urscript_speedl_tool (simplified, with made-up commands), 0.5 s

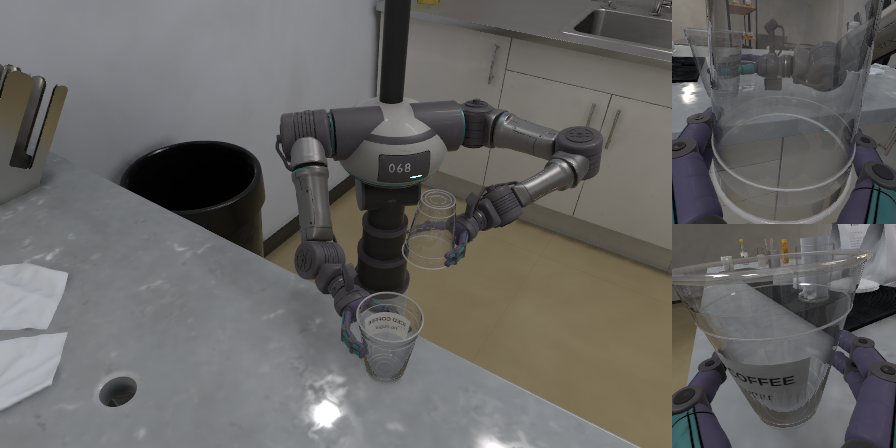R 64 586 517, 51 8 -86, -86 0 -51, 65, tips 0 -40 96, 8 37 97, -8 34 97. L 159 580 712, -81 4 -59, -59 0 81, 76, tips 0 44 96, 8 -42 97, -8 -44 97. Camera 653, 0 60 80, 100 0 0

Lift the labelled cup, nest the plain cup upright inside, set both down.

right: speedl(in_tool([0.026, -0.005, -0.009, 0.04, 0.00, 0.00]), a=5)
right: rq_move(102)
right: set_thumb([0.000, 0.000, 0.000])
right: set_index([0.000, 0.000, 0.000])
right: set_middle([0.000, 0.000, 0.000])
left: speedl(in_tool([0.093, -0.010, 0.000, -0.03, -0.01, -0.74]), a=5)
left: rq_move(67)
left: set_thumb([0.000, 0.000, 0.000])
left: set_index([0.000, 0.000, 0.000])
left: set_middle([0.000, 0.000, 0.000])
